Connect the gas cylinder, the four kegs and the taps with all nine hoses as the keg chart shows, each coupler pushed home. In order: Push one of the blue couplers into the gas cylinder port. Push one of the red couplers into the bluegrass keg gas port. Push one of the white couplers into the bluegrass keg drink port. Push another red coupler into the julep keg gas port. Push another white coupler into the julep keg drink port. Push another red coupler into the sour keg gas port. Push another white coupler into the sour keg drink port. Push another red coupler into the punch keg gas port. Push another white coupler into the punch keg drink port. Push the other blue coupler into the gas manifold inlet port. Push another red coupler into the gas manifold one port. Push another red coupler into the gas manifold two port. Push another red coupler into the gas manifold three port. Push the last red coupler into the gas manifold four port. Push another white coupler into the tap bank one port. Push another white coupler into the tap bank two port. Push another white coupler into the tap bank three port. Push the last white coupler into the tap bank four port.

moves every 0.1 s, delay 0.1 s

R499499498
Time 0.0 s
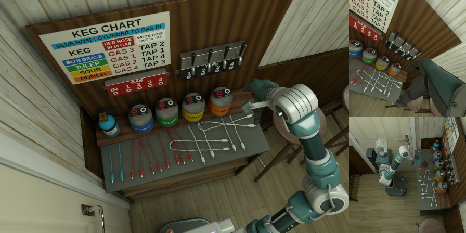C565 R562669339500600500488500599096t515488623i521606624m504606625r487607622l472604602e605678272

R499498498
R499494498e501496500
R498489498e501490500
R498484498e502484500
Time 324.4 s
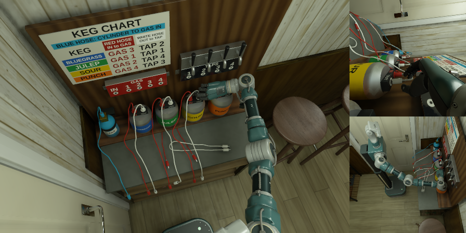C565 R531750398437564545426469440021t515528625i524565625m506564625r490541566l479539559e581723313

Rt500507499i500495500m501496500
R498499497
R497499497t500506500i500495500
Rt500504500i500494500m500495500
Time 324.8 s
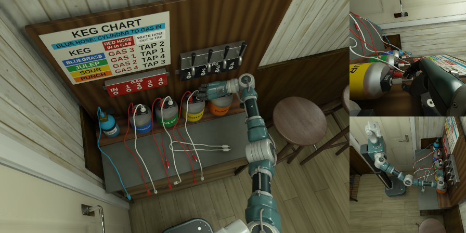C565 R531750398437563545426469440012t515534624i524561626m507561625r490541566l479539559e581723313

R498500497t500503500i500495500m500495500
Rt500499500i500494500m500495500
Rt500499500i500494500m500495500
Ri500494500m500494500
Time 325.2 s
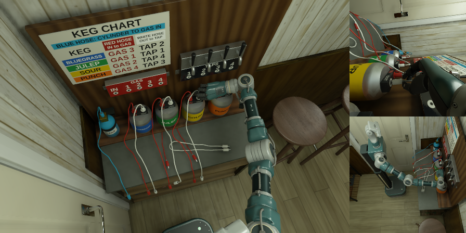C565 R531750398437563545426469440006t515535625i524555626m507556626r490541566l479539559e581723313

R501501498i500493499m500494500
R503502499m499493499
R504505498t501504499i499498499m499497498
R502508498t502512497i498496498m499495497r500500499l500500499
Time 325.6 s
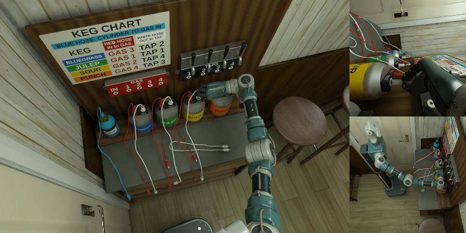C565 R531750398437563545426469440002t514532625i525548625m506551626r490541566l479539559e581722313

R501510498r500500498l500500498
R500512499r500500497l500500497
R501515500
R501517500r500500498
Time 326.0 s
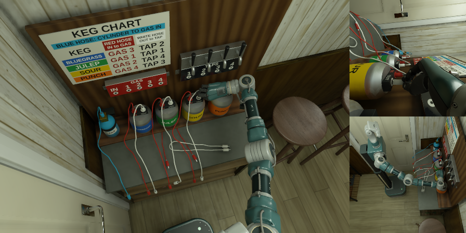C565 R532751398436562545427469439000t513534625i524548625m506551625r490540563l478539557e580721314

R501518500
R500520500
R500518501
R499515501
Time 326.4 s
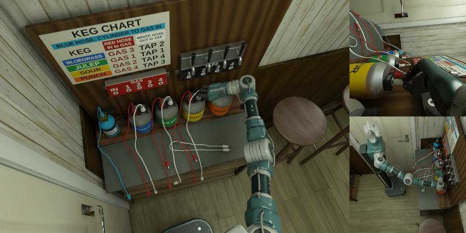C565 R533751398435561545427468439000t512534625i523548625m506551625r490540562l478539556e579721315

R498511501
R498508500
R498506499499501498500
hold
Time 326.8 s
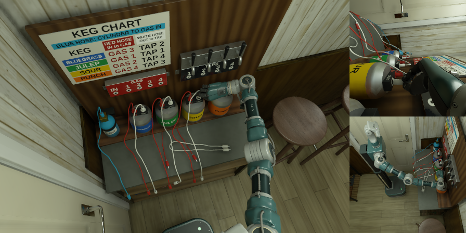C565 R532751398436563545427469439000t513534625i524548625m506551625r490540562l478539556e581722314

hold
hold
R498505499
R498504498
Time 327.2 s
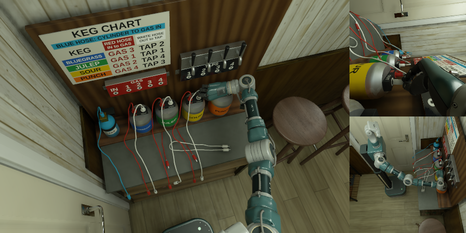C565 R532751398437563545426469440000t513534625i524548625m506551625r490540562l478539556e581722314

R498504498
R498505497
R498508497
R499511498
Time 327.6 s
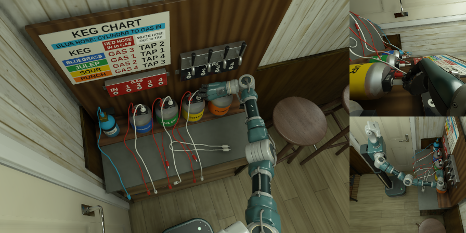C565 R531751398437563545426469440000t513534625i523547625m506551625r490540562l478539556e581723313

R499513498
R499515498
R499516499
R500516499
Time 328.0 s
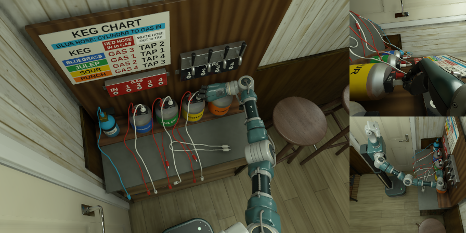C565 R531752397436563545426469440000t512534625i523547625m506551625r490540562l478539556e581723313

hold
R499516500
R499513500
R499510500
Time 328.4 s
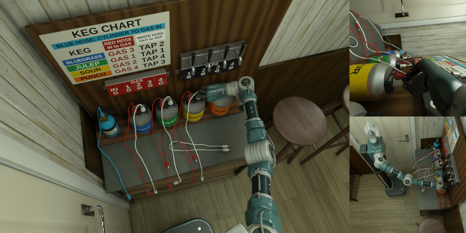C565 R531753397436562546427469440000t512534625i523547625m506551625r490540562l478539556e580723313

R499506500
R499503500
hold
hold
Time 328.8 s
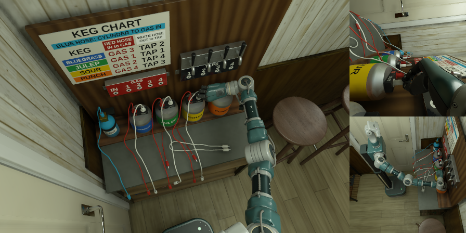C565 R531752397437563545426469440000t512534625i524547625m506551625r490540562l478539556e581723313

hold
R499503499t503508498i499499500m500497499
R499502499t503502499i501508502m500505500r500500501l501500501
R499501498t503495500i502515502m500513500r500500502l500500502
R499500497t502492500i501517501m500515500r500500503
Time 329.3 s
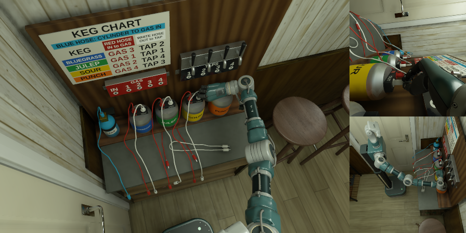C565 R531752397437564545426469440003t513534624i524550626m506554626r490540563l479539557e581723313

R504499492t502491500i501516498m500513499l500500502
R510497485t501493500i499509498m500511500r500500502
R520497476t500498500i499504499m500508500
R527497471m500500501e532518477
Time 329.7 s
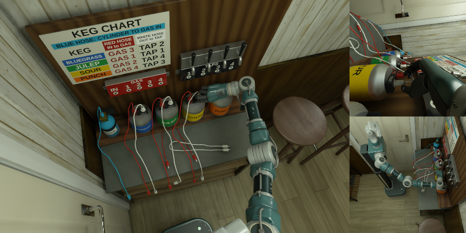C565 R535752393437564545426469440029t515525624i524568625m506571625r490540566l479539559e589728308

R533496467t500501500m500497500
R535495465t500501500m500496500
R535494466
R533494468
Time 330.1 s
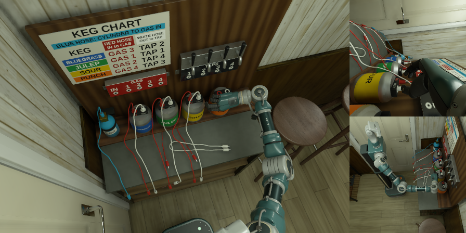C565 R550750379438564545426470440027t515526624i524568625m506568625r490540566l479539559e606733295

R528495474
R521496480
R511498488
hold
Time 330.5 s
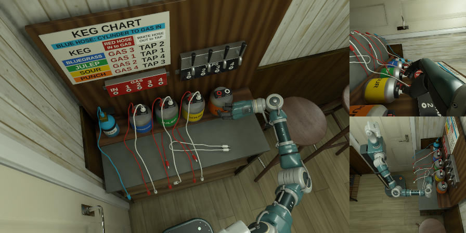C565 R558749371438564545426470440027t515526624i524568625m506567625r490540566l479539559e615732287

hold
hold
hold
hold
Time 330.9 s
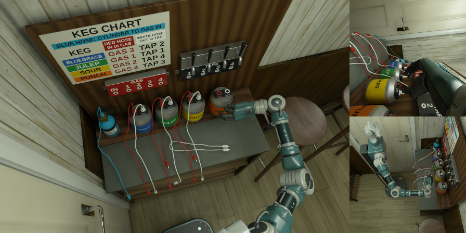C565 R558749371437564545426469440027t515526624i524568625m506567625r490540566l479539559e614732287

hold
R500500499
hold
hold
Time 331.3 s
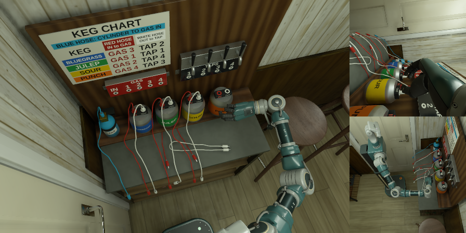C565 R559749371437564545426469440027t515526624i524568625m506567625r490540566l479539559e614732287

hold
hold
B501496496
B502489487
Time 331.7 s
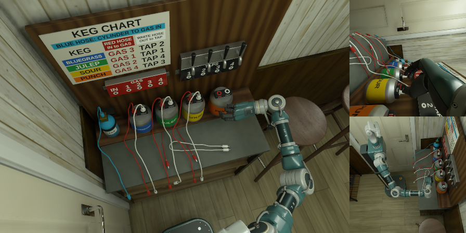C565 R559749371438564545426470440027t515526624i524568625m506567625r490540566l479539559e615732287

B504478476
B506469465
B508461457
B508458452
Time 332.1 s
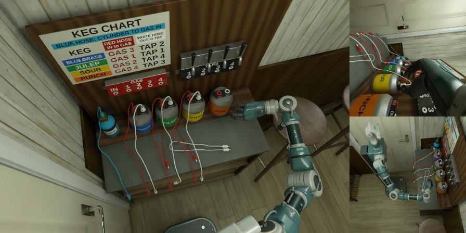C565 R584749373442564551421469447027t515526624i524568625m506567625r490540566l479539559e631732285

B508457452
R498498497 B507460455
B507465461
B505473470
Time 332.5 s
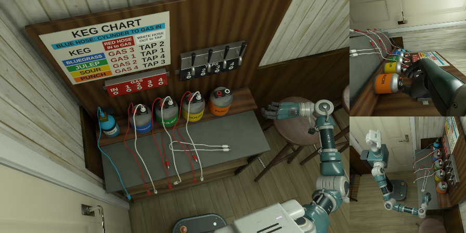C565 R616749373448564557415469457027t515526624i524568625m506567625r490540566l479539559e655732278

B503483481
B501494492
hold
hold
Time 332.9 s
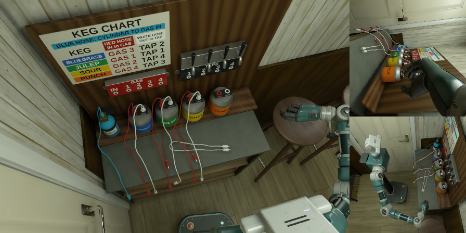C565 R629749371451564559413469461027t515526624i524568625m506567625r490540566l479539559e662732276

hold
hold
hold
hold
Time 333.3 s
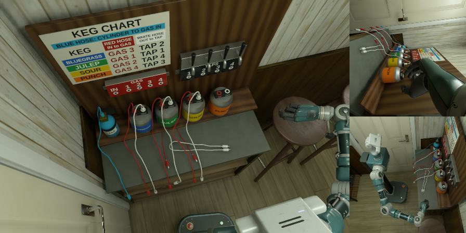C565 R629749371451564559413469461027t515526624i524568625m506567625r490540566l479539559e661732276

hold
hold
hold
R497500498499500500500
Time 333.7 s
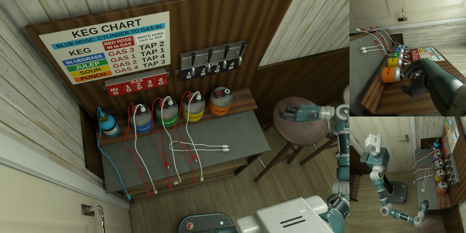C565 R629749371451564559413469461027t515526624i524568625m506567625r490540566l479539559e661732276

R485501494495500500500
R469503490491500499500
R455505487487501499500
R449505485484501499500
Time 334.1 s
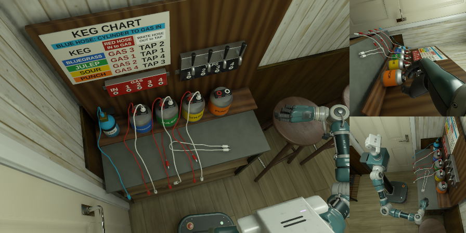C565 R618751368452570552413466465027t515526624i524568625m506567625r490540566l479539559e661733275

R446506484483501499500
R445507484483501499500
R444508484483501499500e488509510
R445507484483500498500e485510513
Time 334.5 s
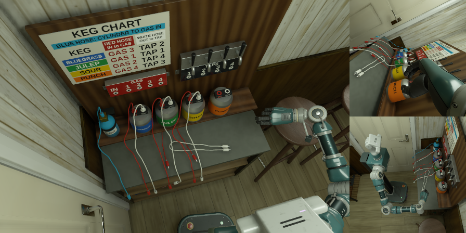C565 R596754362454582534412460476027t515526624i524568625m506567625r490540566l479539559e658735278

R444507483483500498500
R445507483484500498500
R445508483485500498500
R445508484485500497500
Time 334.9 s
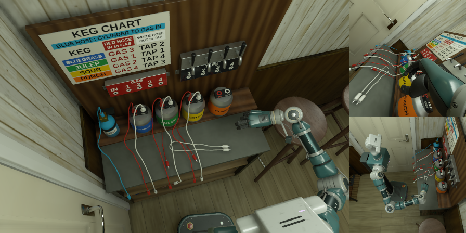C565 R574758355456589514410458486027t515526624i524568625m506567625r490540566l479539559e651739284

R445509483486500497500
R445509483487500496500
R445509482488499496500
R445509483488499496500e466510519
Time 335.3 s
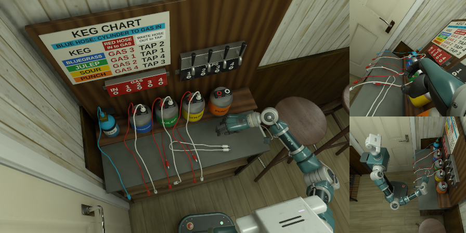C565 R551762349461592496408461493027t515526624i524568625m506567625r490540566l479539559e641742293

R445510482490499495500e463509518
R445511482492498494500
R445510481494496493500
R445512480496495492500
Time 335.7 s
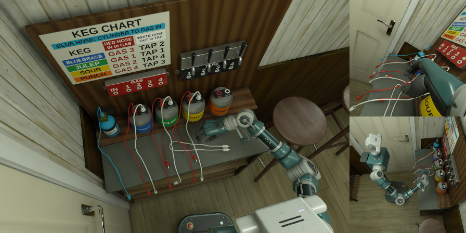C565 R526768341470594481405469494027t515526624i524568625m506567625r490540566l479539559e625744300

R445513479501493490500
R447516479505492488500
R450522480506491488500
R454530482506491488500
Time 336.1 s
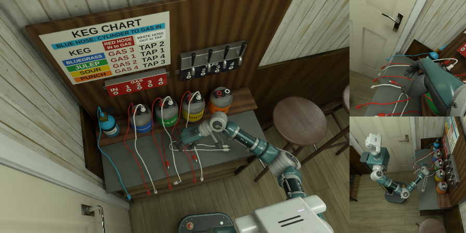C565 R506776333488598483403485482027t515526624i524568625m506567625r490540566l479539559e606743308

R461539485506492490500
R467545490506493492500
R477551494504495494500
R484551497503496496500
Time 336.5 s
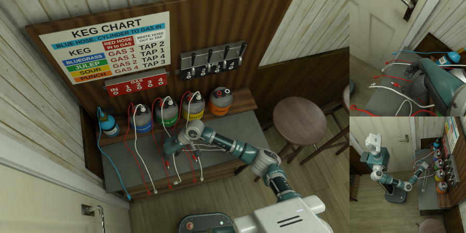C565 R494795330501599489404498473027t515526624i524568625m506567625r490540566l479539559e589744308

R491544500502498498500
R495533501502499499500e486501497
R499519500e494498501
hold
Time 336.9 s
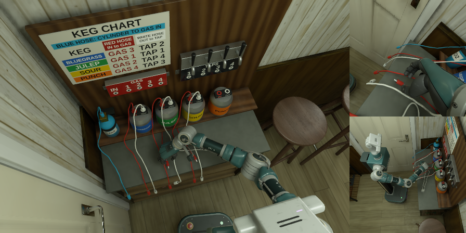C565 R492807331503599490404500471027t515526624i524568625m506567625r490540566l479539559e582745306

hold
hold
R500500499
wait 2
R500500500
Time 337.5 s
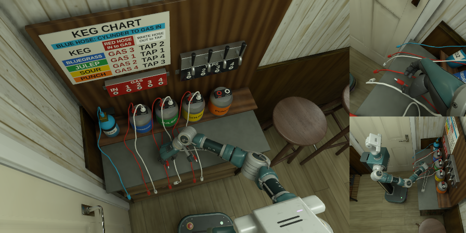C565 R492807331503600491404500471027t515526624i524568625m506567625r490540566l479539559e583745306

hold
hold
hold
R498510498499500500500e494498500
R496520497e488497500
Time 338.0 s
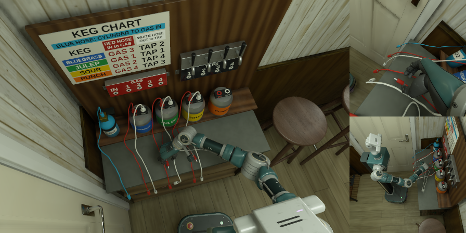C565 R492809331503599490404500471027t515526624i524568625m506567625r490540566l479539559e582744306

R496526496499500499500e485498498
R496526497499500499500e484498497
R497523498e484497498
R499518499e488497498
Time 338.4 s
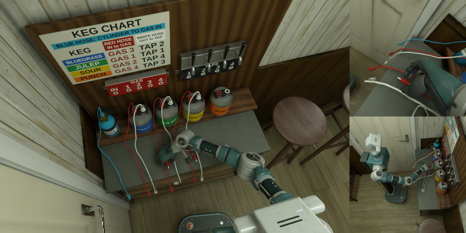C565 R491819330504599488404500471027t515526624i524568625m506567625r490540566l479539559e576743306

R500510499e493499499
Re497500499
Rt500503499
Rt500508499i500498500m500498500r500500498l500500499
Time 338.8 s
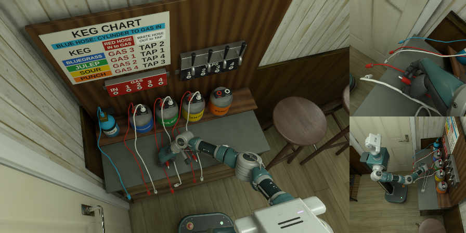C565 R490821330503599489404500471026t515526624i524568625m506566624r490540566l479539559e574743306

Rt501512497i499496499m500496499r500500497l501500497
Rt501511497
Rt501505499r500500497
Rt499490502i501503501m500504502r500500502l500500502
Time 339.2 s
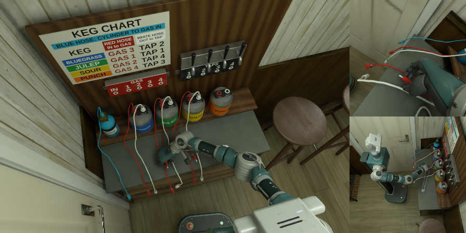C565 R490821330503599489404500471014t516536622i523565624m507564623r490540563l479539556e574743306

Rt499488503m500505503
Rt499492502r500500503l500500503
Rt499500501i500497500m500499502
R502503499t500502501m500498502
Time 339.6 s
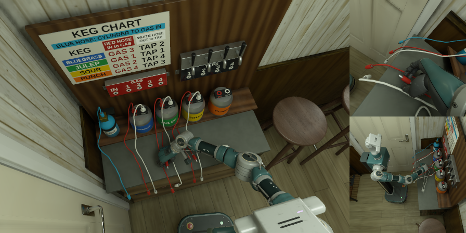C565 R490821330503599489404500471020t515530624i524567625m506565624r491540565l479539559e574743306

Rt500503500i500496500
R502503499t500504500i500496500m500496501
Rt500504500i500496500
Ri500496500m500496500
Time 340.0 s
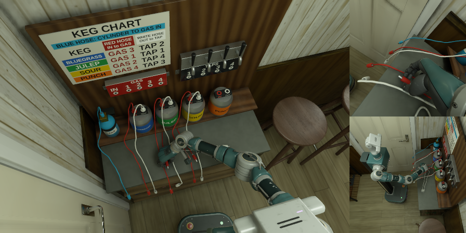C565 R490821330503599489404499471014t515533624i524562625m507562625r491540566l479539560e574743306

Rt500499500i500501500m500495500
Rt500503499i500499500m500499500
Rt501514496i499493498m499495498r499500499l500500499
Rt502525491i498488496m499490496r500500497l500500497
